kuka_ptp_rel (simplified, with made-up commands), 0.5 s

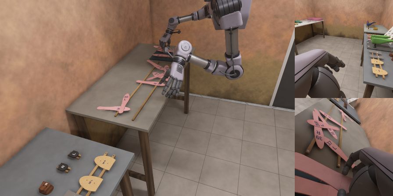R joints -13 54 95 88 -56 -67, 386 -459 884, 8 1 -100, 55 84 5, 17, tips 16 24 108, 23 68 109, 5 44 67, -12 42 60, -27 39 54. L joints -18 -4 133 -51 -88 105, 328 399 1053, 58 21 -79, 28 -96 -6, 96, tips 15 12 123, 26 -105 124, 5 -106 125, -16 -106 122, -40 -102 103. Torso joints 639. Base. Camera 232 1269 1628, 17 -79 -58, -99 -14 -9

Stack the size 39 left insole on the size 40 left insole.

R: PTP_REL {A1 10.71, A2 -6.27, A3 -11.01, A4 -2.80, A5 -16.81, A6 -7.09}
R: GRIP(13.7)
R: SET_thumb({thumb_x -1.1, thumb_y 0.8, thumb_z -0.7})
L: PTP_REL {A1 -0.08, A2 -0.06, A3 0.03, A4 -0.03, A5 0.05, A6 0.00}
